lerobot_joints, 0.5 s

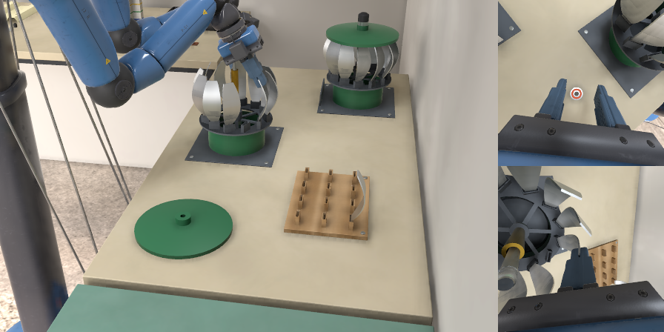R joints -45 15 104 -22 -100 135, 486 68 197, 47 -7 -88, 87 -13 47, 1. L joints 32 5 98 31 -103 95, 461 325 102, 25 -44 -86, -87 -50 1, 46. Torso joints 803. Base. Camera 424 -1307 750, 2 87 -50, 100 -3 -1
{"right_j1.pos": -44.6, "right_j2.pos": 14.6, "right_j3.pos": 103.8, "right_j4.pos": -22.3, "right_j5.pos": -99.8, "right_j6.pos": 135.4, "right_grip.pos": 1, "left_j1.pos": 32.4, "left_j2.pos": 5.0, "left_j3.pos": 98.3, "left_j4.pos": 31.0, "left_j5.pos": -103.1, "left_j6.pos": 94.7, "left_grip.pos": 49, "t1.pos": 802.7, "forward.pos": 0.0, "left.pos": 0.0, "turn_left.pos": 0.0}

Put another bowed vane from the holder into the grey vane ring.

{"right_j1.pos": -43.7, "right_j2.pos": 14.7, "right_j3.pos": 103.6, "right_j4.pos": -19.2, "right_j5.pos": -96.7, "right_j6.pos": 127.2, "right_grip.pos": 0, "left_j1.pos": 32.4, "left_j2.pos": 5.0, "left_j3.pos": 98.2, "left_j4.pos": 31.0, "left_j5.pos": -103.0, "left_j6.pos": 94.7, "left_grip.pos": 49, "t1.pos": 802.7, "forward.pos": 0.0, "left.pos": 0.0, "turn_left.pos": 0.0}
